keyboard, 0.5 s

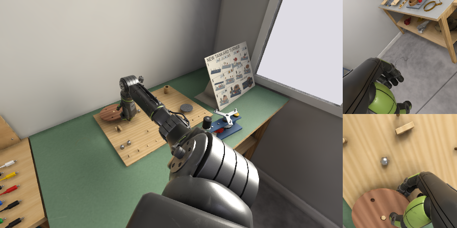R -256 547 665, -74 58 34, 53 82 -23, 31, tips 15 24 124, 24 70 125, 7 70 125, -10 40 66, -21 39 59. L -373 310 -516, -1 100 0, 91 1 42, 41, tips 15 -19 124, 21 -75 125, 4 -75 125, -13 -75 121, -28 -76 109. Base. Head -70 40. Camera 594, 0 64 77, 100 0 0

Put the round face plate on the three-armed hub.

R> d4 r3 s2 i4 j9 x14 thumb 0 7 0 index 0 -8 0 middle 0 -7 0 L> x1
